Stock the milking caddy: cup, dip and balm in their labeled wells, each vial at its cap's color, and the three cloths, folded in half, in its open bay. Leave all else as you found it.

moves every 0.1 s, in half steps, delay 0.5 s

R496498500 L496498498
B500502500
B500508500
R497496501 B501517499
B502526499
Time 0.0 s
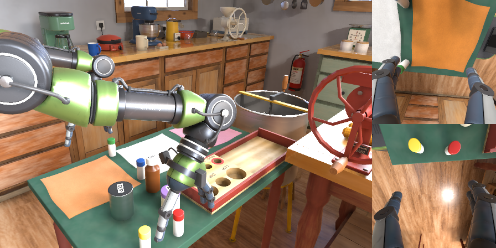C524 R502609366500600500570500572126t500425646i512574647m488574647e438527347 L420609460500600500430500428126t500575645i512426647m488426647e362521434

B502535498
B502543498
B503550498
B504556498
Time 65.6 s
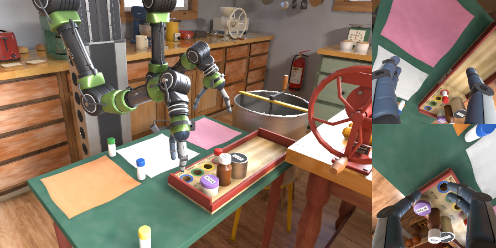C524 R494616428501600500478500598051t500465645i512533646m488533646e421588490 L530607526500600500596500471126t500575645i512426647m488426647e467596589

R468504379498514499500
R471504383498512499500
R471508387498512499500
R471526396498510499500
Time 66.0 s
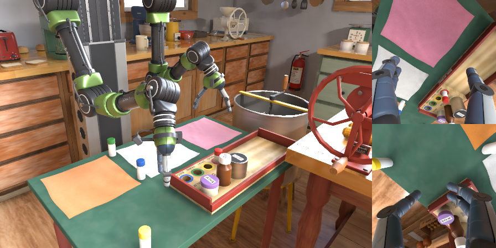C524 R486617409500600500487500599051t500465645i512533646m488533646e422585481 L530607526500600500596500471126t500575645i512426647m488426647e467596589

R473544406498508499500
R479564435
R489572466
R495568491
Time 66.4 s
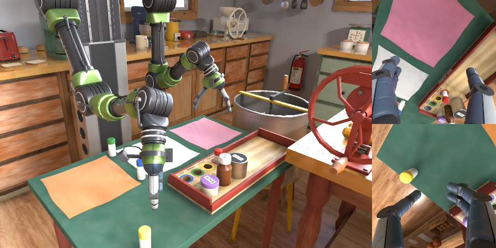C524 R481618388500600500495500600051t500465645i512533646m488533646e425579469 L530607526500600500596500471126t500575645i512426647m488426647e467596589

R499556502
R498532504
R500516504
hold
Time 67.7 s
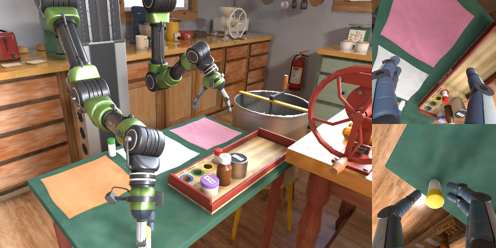C524 R478635375500600500498500600046t500468646i512531647m488531647e425574462 L530607526500600500596500471126t500575645i512426647m488426647e467596589

Rt500505500i500495500m500495500
Rt500505500i500495500m500495500
Rt500505500i500495500m500495500
Rt500505500i500495500m500495500
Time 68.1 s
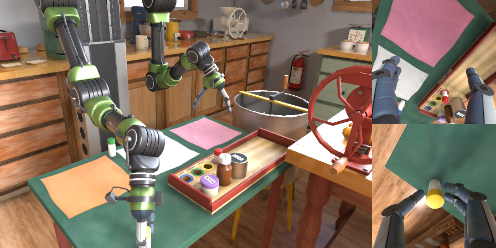C524 R478635375500600500498500600034t500474646i512526647m488525647e425574462 L530607526500600500596500471126t500575645i512426647m488426647e467596589

Rt500501500i500495500m500498500
Rt500505498i500497499m500496499
Rt500510496i500494497m500493497
Rt500514494i500491496m500490496
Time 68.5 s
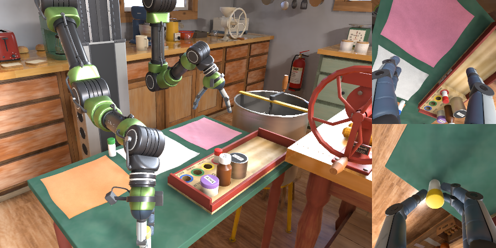C524 R478635375500600500498500600023t500480646i512520647m488519647e425574462 L530607526500600500596500471126t500575645i512426647m488426647e467596589

Rm500490496
Ri500490497
Rt500512496m500489497
hold
hold
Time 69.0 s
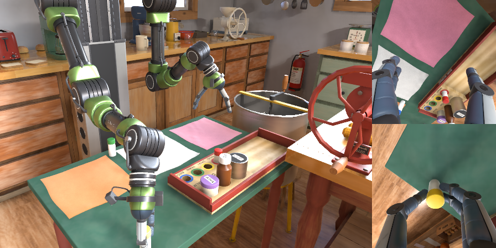C524 R478635375500600500498500600020t500482645i512519646m488518647e425574462 L530607526500600500596500471126t500575645i512426647m488426647e467596589

R499476502
R500454504
R500432513500498500500
R504426530502496501500
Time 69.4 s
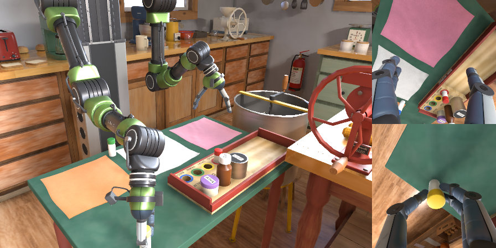C524 R478635375500600500498500600019t500482645i512519646m488518647e425574462 L530607526500600500596500471126t500575645i512426647m488426647e467596589

R509430557502494501500
R518438581500492500500
R523456599500490500500
R526470605500490500500
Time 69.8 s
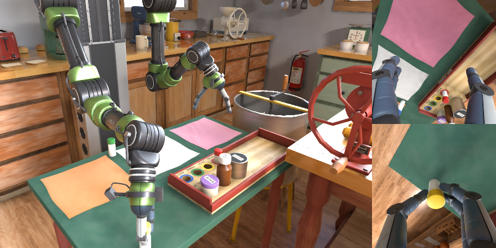C524 R478629375500600500498500600019t500482645i512519646m488518647e425575463 L530607526500600500596500471126t500575645i512426647m488426647e467596589

R526484605502488501500
R525492604502488501500
R525494604502486501500
R526496607502486501500
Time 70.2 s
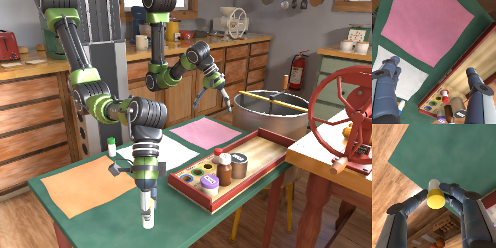C524 R480618387500600499494501600019t500482645i512519646m488518647e424579470 L530607526500600500596500471126t500575645i512426647m488426647e467596589

R530496606502484501500
R533496605500484500500
R540496600500484500500
R544498595500484500500
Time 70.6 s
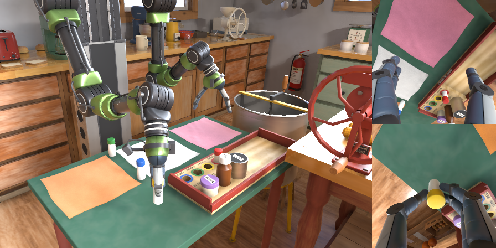C524 R485616405500600500486500599019t500482645i512519646m488518647e422585479 L530607526500600500596500471126t500575645i512426647m488426647e467596589

R554498589502486501500
R558500584502486501500
R564500580502486501500
R567500579501484498500
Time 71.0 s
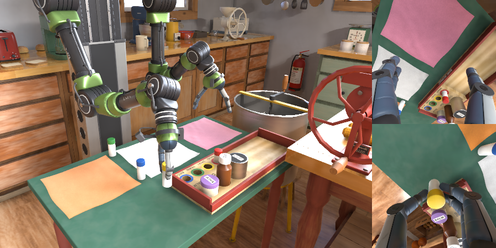C524 R491616423500600499477501597019t500482645i512519646m488518647e420588488 L530607526500600500596500471126t500575645i512426647m488426647e467596589

R571502579501486498500
R571502579501486498500
R571504579500488500500
R570508577500488500500
